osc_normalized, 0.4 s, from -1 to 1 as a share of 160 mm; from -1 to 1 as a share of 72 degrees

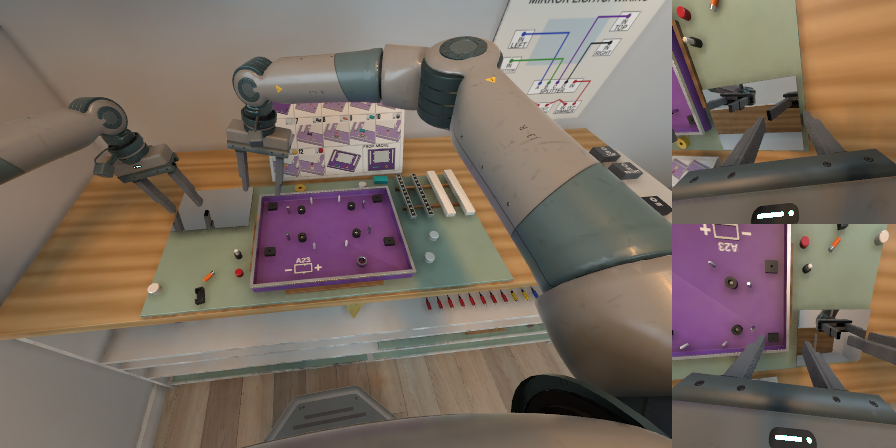R 658 99 102, 0 18 -98, 19 97 17, 70. L 686 319 46, -1 -21 -98, 5 98 -21, 71. Base. Camera 132 -10 570, 62 -10 -77, -15 -99 0

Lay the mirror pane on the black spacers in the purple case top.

[0.096, 0.360, -0.188, 0.015, -0.021, 0.084, -0.09, 0.000, 0.000, 0.000, 0.000, 0.000, 0.000, -0.10, 0.000, 0.000, 0.000]
